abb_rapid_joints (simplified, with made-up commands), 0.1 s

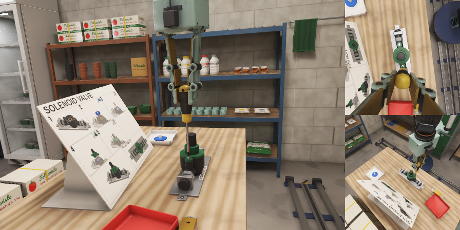R joints -25 28 107 0 45 131, 672 294 256, 0 0 -100, -96 29 0, 31. Torso joints 162. Camera 520 949 362, 27 -93 -23, -96 -27 -6
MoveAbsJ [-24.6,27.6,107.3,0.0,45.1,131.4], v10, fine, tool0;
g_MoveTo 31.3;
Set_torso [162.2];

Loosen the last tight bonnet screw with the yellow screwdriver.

MoveAbsJ [-24.7,27.8,107.4,0.0,44.8,113.0], v20, fine, tool0;
g_MoveTo 22.4;
